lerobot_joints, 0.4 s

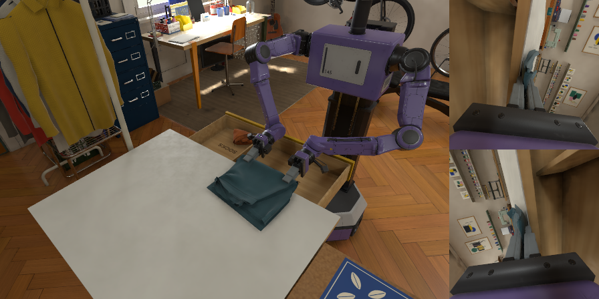R joints 99 11 26 98 -154 -87 87, 621 -142 817, 97 -1 -23, -23 0 -97, 9. L joints 35 22 111 89 -56 69 159, 625 51 816, 97 -1 -23, 23 -1 97, 9. Torso joints 726. Base. Camera 1336 416 1567, -58 -55 -60, -66 75 -5
{"right_j1.pos": 99.3, "right_j2.pos": 10.9, "right_j3.pos": 26.1, "right_j4.pos": 97.8, "right_j5.pos": -153.6, "right_j6.pos": -86.7, "right_j7.pos": 86.9, "right_grip.pos": 9, "left_j1.pos": 35.1, "left_j2.pos": 22.1, "left_j3.pos": 110.9, "left_j4.pos": 89.2, "left_j5.pos": -56.1, "left_j6.pos": 69.2, "left_j7.pos": 159.0, "left_grip.pos": 10, "t1.pos": 725.6, "forward.pos": 0.0, "left.pos": 0.0, "turn_left.pos": 0.0}

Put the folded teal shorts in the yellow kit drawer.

{"right_j1.pos": 114.8, "right_j2.pos": 10.5, "right_j3.pos": 25.6, "right_j4.pos": 107.2, "right_j5.pos": -144.5, "right_j6.pos": -68.1, "right_j7.pos": 75.6, "right_grip.pos": 4, "left_j1.pos": 40.6, "left_j2.pos": 25.0, "left_j3.pos": 114.2, "left_j4.pos": 99.5, "left_j5.pos": -35.2, "left_j6.pos": 80.6, "left_j7.pos": 139.2, "left_grip.pos": 5, "t1.pos": 725.8, "forward.pos": 0.0, "left.pos": 0.0, "turn_left.pos": 0.0}
